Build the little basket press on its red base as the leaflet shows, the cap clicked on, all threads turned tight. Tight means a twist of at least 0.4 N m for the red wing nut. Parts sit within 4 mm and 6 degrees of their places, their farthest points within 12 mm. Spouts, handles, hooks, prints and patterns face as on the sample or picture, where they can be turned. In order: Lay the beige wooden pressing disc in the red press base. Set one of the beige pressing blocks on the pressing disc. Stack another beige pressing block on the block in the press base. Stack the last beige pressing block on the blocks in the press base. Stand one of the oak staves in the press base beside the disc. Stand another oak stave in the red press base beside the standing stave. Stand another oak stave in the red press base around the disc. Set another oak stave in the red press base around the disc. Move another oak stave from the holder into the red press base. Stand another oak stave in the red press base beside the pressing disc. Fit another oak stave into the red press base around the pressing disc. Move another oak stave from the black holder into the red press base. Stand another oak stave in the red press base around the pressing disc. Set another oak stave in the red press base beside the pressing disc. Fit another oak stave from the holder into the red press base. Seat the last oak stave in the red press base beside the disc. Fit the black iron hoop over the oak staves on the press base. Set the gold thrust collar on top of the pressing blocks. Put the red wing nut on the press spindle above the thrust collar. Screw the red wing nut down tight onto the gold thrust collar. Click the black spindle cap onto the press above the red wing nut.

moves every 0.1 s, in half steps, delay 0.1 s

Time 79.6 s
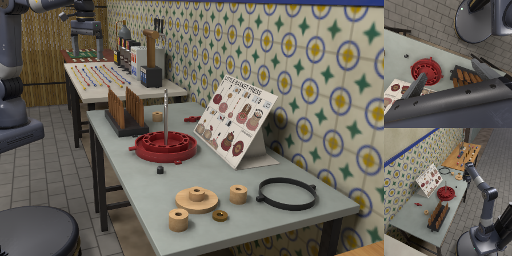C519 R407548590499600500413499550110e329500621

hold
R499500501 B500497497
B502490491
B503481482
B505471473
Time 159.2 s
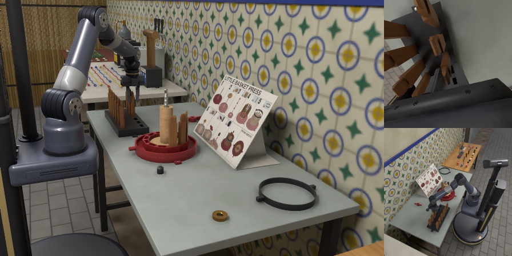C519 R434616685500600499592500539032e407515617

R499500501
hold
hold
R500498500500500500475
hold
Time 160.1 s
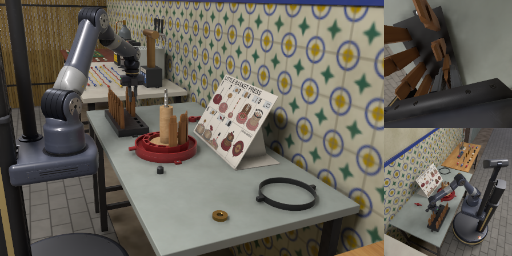C519 R433616686500600499592500539013e407515617

R500490497
R500476497
R500464497
R502462493
R513466479
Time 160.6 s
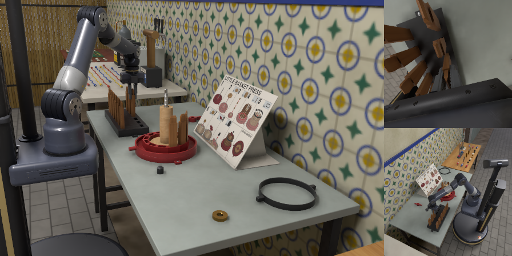C519 R434611686500600499592500539013e407513615

R532472458
R548480438
R557482424
R563488415
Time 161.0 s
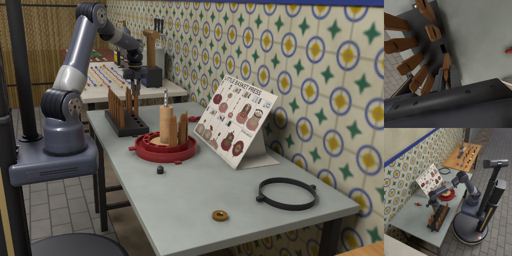C519 R442606676500600500592500539013e409508606

R564494414
R564498414
R564500414
R567502417
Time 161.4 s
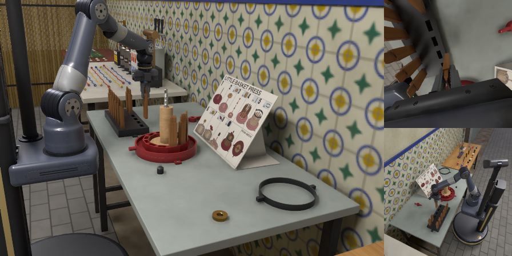C519 R456605657500600500592501539013e412505596

R570500420
R575496423
R578490428
R580486430
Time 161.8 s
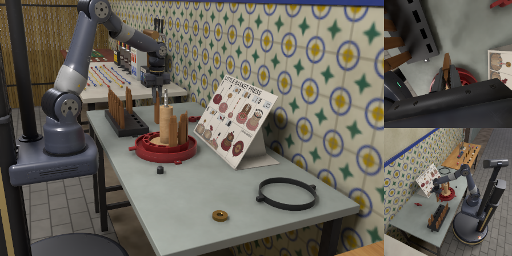C519 R472605640499600500592501539013e418505590

R580482430
R577480427
R571482421
R562486417
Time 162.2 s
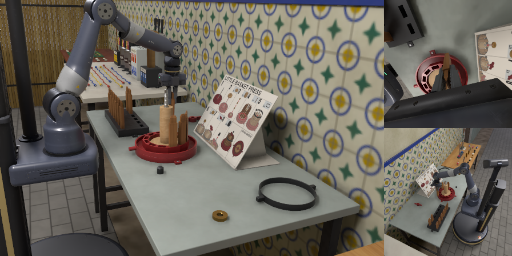C519 R489601625499600500592501539013e424506585

R549490412
R536498419
R524508436
R512516458
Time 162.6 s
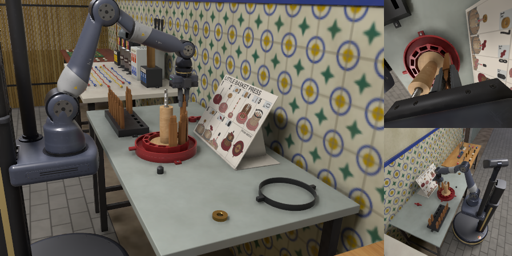C519 R499600607499600500592501539013e427506579

R503520480
R499516496
R499508501
hold
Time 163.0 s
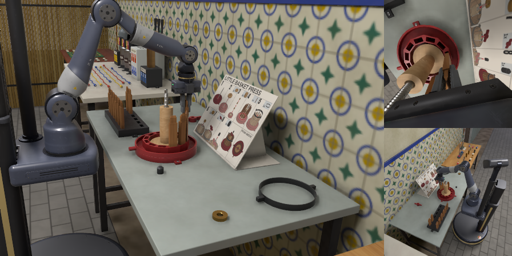C519 R500604603499600499592501539013e429507578

hold
hold
R496502501
R493506501501500499500
R496512501
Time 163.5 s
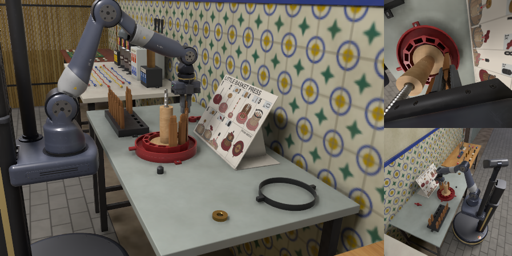C519 R499605604500600500592500539013e428506578

R499518499
R499530499
R499538499
R499536499
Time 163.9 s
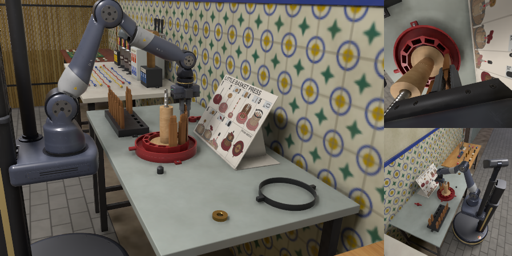C519 R499611604500600500592500539013e431508579

R499528499
R499516499
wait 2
R499506499
R499500499500500500519
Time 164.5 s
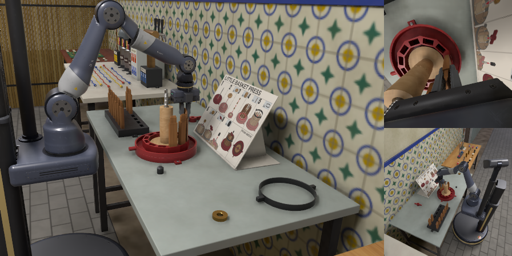C519 R499613604500600500592500539013e432508580

hold
R499498499
hold
R499498501
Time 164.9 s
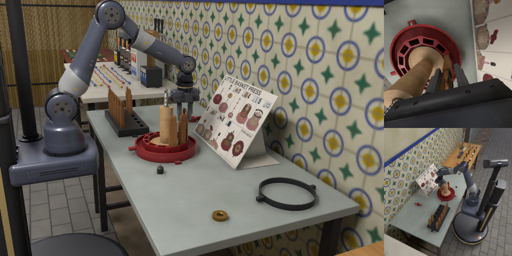C519 R499613604500600500592500539032e431508580

R493498515
R486498532
R473498559
R461498581
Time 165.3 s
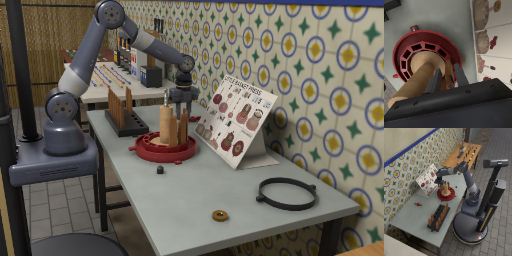C519 R496613611500600500592500539032e430508582

R452496592
R448496591
R440498588
R434500582
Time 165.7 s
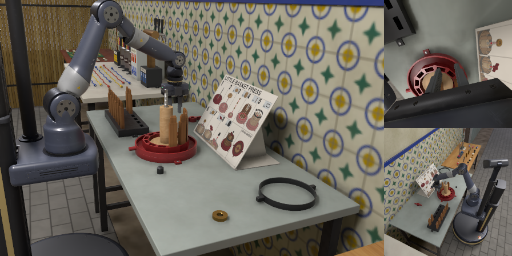C519 R485612631500600499592500539032e425508590

R430504577
R425506575
R423506573
R423504573
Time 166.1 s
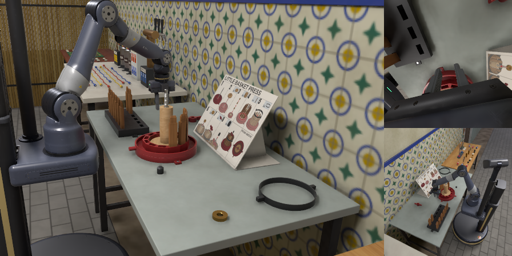C519 R469613648501600499592500539032e419508597

R425506575
R427506575
R429504576
R427502577
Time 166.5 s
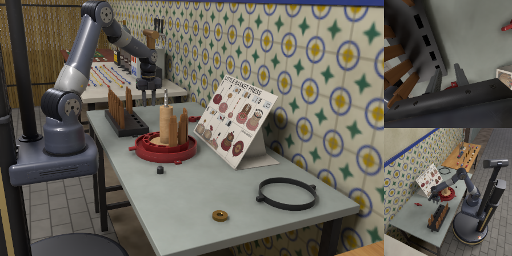C519 R452615665501600499592500539032e414510605

R426504576
R427504575
R432504576
R441502578
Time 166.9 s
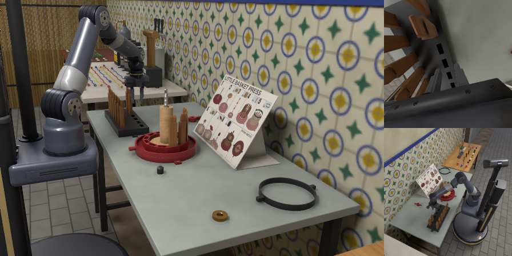C519 R437616683501600499592499539032e408514615

R456502572
R469500560
R481498543
R488498525
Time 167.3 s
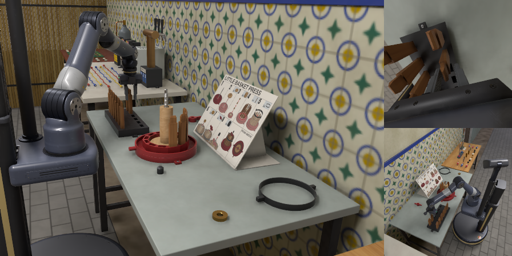C519 R429616697501600499592499539032e406520624

R494498511
hold
hold
hold
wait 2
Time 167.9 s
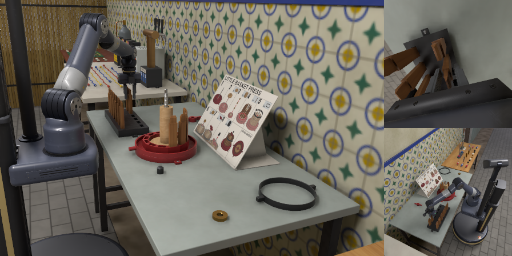C519 R428616698501600500592499539032e406521625

R503498497
hold
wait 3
R497498497500500500475
hold
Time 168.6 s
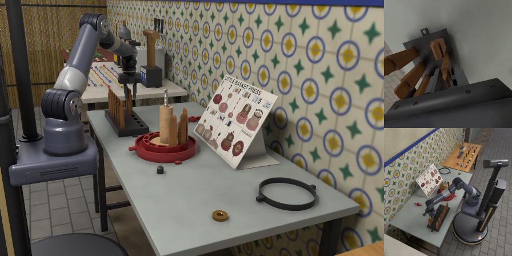C519 R428616698501600500592499539027e406521624

hold
hold
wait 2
R500496497
R500484497
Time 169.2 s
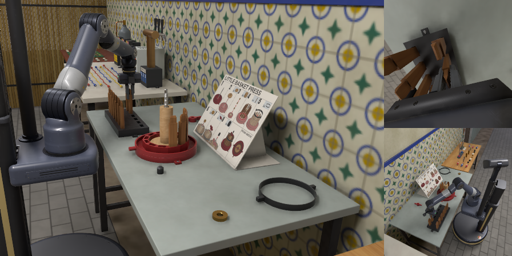C519 R428616698501600500592499539013e406521624

R500468497
R500464497500498500500
R506466492500496500500
R523472469500490500500
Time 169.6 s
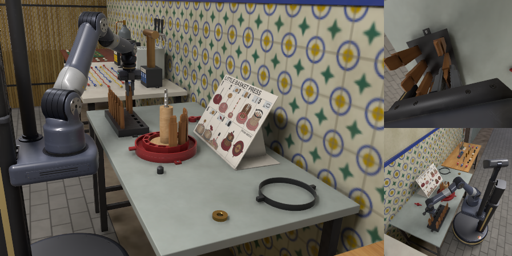C519 R428610698501600499591500540013e405519622

R541476444500486500500
R556482425500486500500
R563484415500488500500
R564486411500488500500
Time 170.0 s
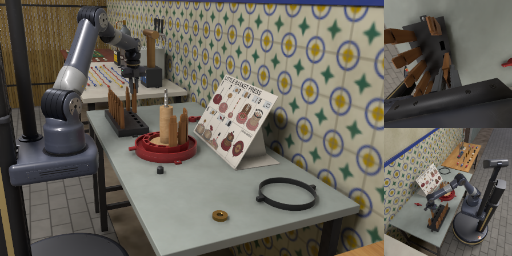C519 R438606685501600500587500549013e409512612

R563486412500488500500
R564488411500488500500
R564488411499486499500
R564488414499486499500
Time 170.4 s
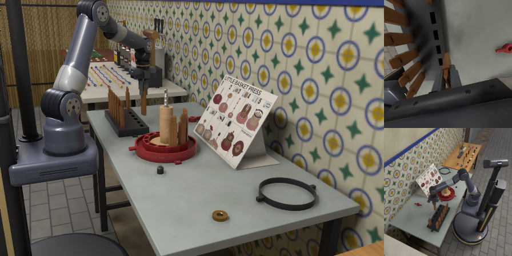C519 R453603666500600500582500557013e412507600

R564490414500486500500
R564490411500488500500
R564490411499488499500
R566490413499486499500
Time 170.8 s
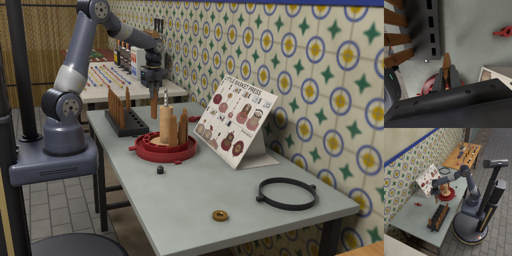C519 R467601647500600500576500565013e415504591

R564492411500486500500
R563494412500488500500
R564496414499488499500
R563500415499488499500
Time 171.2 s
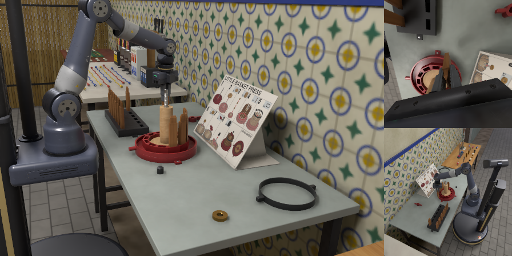C519 R481600628499600500569500572013e419504584

R559502422499488499500
R545506437499488499500
R528510460500488500500
R515514481500492500500
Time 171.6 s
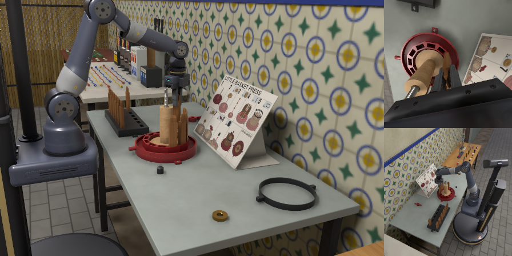C519 R492601613500600500562500579013e424505581

R504516493
R499510499
hold
hold
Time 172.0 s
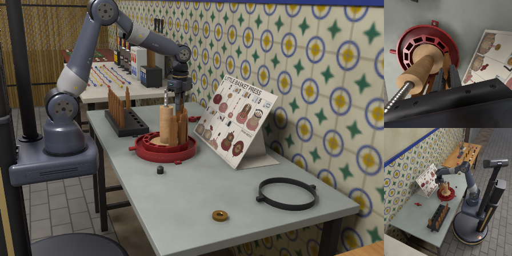C519 R494604612500600500560500580013e425505581

hold
hold
R497500500
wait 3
R497502500
R494506500
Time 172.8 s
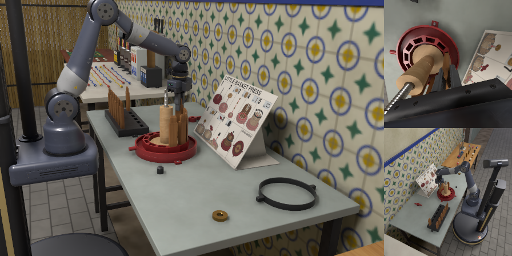C519 R493604612500600500560500580013e425505581

R496512498
R499518499
R500530500
R500538500
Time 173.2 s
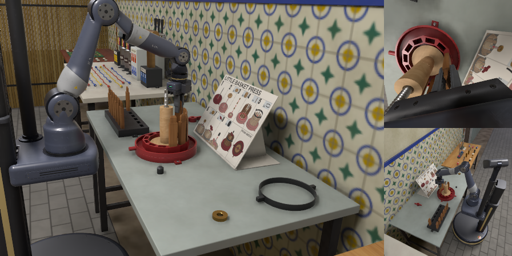C519 R493607612500600500560500580013e427506582

R499536499
R499528499
R499516499
hold
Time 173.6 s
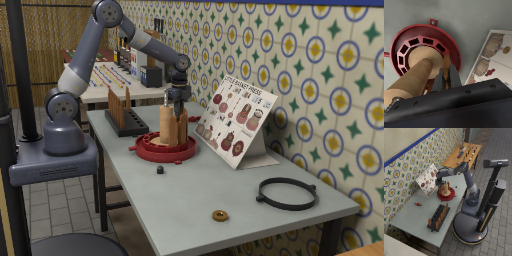C519 R493612612500600500560500580013e429507583

hold
R500506500
R500500500500500500519
R499498499
hold
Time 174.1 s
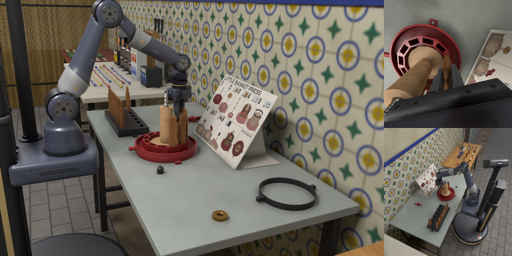C519 R493613612499600500560501580028e428507583

hold
R497498503
R486498511
R471498522
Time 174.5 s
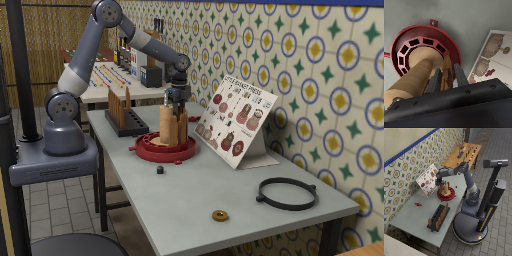C519 R492612612500600500560500580032e428507582

R451498541500504500500
R435498562500508500500
R433494580500512500500
R437494588500514500500
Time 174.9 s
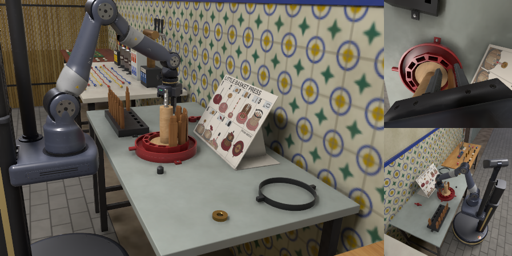C519 R479612626500600499564500577032e421505587

R440496590501514501500
R441500589501516501500
R437504588501516501500
R434506585500516500500
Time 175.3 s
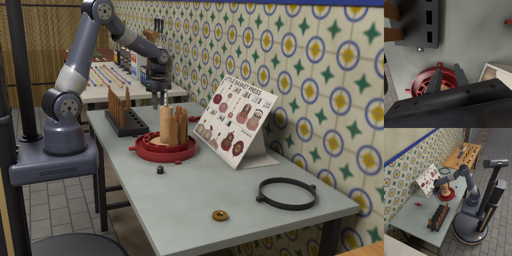C519 R466612646500600499573501569032e417506595

R434506585501516499500
R433508586503514500500
R436508586501514501500
R437506585501516501500
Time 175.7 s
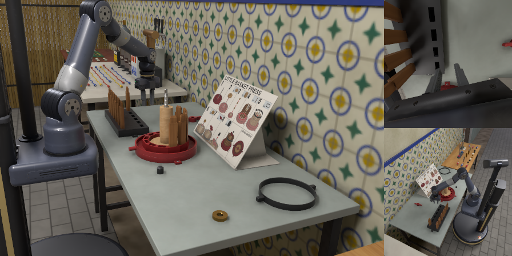C519 R452614665500600499580500560032e413509605

R437506585501516501500
R437504585500516500500
R437506585500516500500
R436506586501516501500
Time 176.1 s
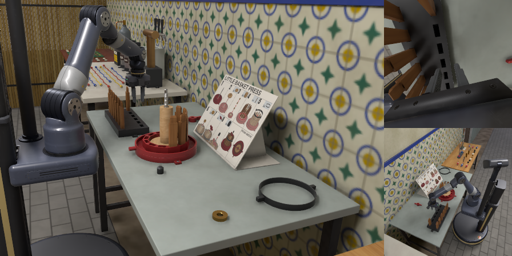C519 R438615684501600499587500549032e409515616

R441504586501514501500
R447502586501514501500
R457502577501510499500
R469500563501504499500
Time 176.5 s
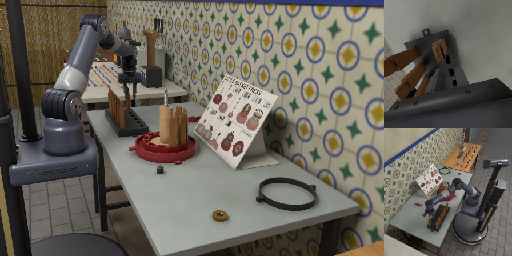C519 R426616703501600499592500540032e405524628

R481498543
R488498528501500501500
R494498511
hold
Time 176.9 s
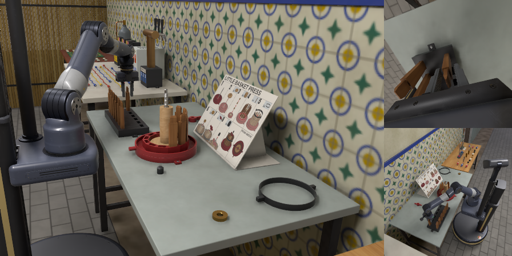C519 R423617710500600499592500540032e404529633

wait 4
R501498499
hold
hold
hold
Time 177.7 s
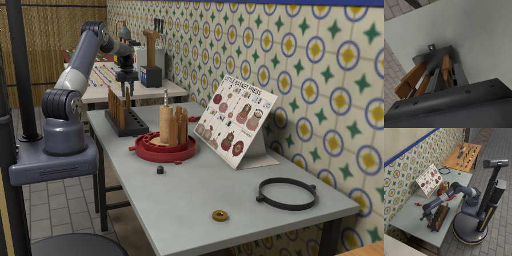C519 R423616710500600499592500540032e404529633

R500498497500500500475
hold
hold
hold
hold
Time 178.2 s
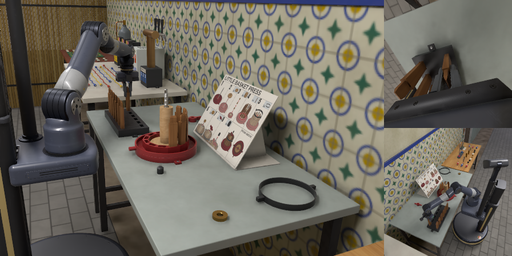C519 R423616710500600499592500540013e404529633

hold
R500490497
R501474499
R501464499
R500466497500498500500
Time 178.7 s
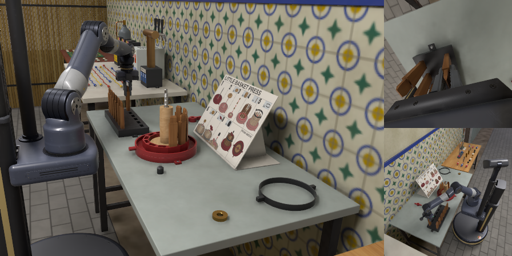C519 R423613710500600499592500540013e404528632

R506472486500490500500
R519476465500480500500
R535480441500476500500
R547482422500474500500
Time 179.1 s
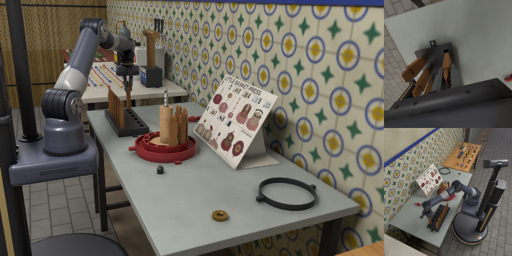C519 R426608706500600499587500549015e405522626

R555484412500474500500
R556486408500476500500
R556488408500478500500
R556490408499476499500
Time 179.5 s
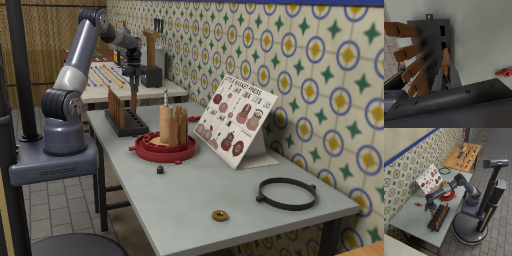C519 R438605687500600500576500565013e409512612

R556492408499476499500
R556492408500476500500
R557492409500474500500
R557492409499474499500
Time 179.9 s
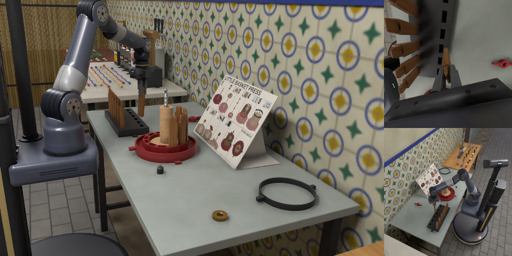C519 R451603667500600500563500578013e411507600

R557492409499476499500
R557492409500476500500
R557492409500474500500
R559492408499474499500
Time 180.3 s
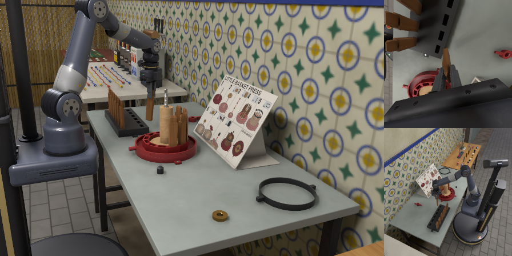C519 R464602647500600500547500588013e413503590

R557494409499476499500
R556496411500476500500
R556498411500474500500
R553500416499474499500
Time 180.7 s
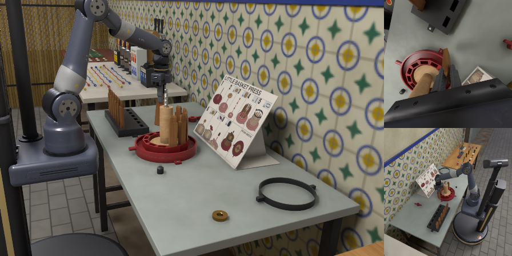C519 R476601628499600500529500596013e416502583

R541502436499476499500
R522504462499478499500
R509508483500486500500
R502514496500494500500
